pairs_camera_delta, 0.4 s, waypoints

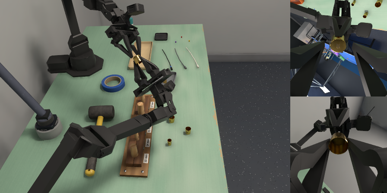R -20 -122 891, -48 -86 15, 69 -48 -53, 26. L -35 -148 893, 48 86 -16, 54 -15 83, 45. Camera 774, -7 -75 -65

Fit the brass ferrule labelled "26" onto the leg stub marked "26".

R: position x=+0 y=+0 z=+0 rotation rx=-0.1 ry=+0.0 rz=-0.1 grip=-10 | L: position x=+7 y=+12 z=-3 rotation rx=+0.4 ry=-0.1 rz=-0.4 grip=-13
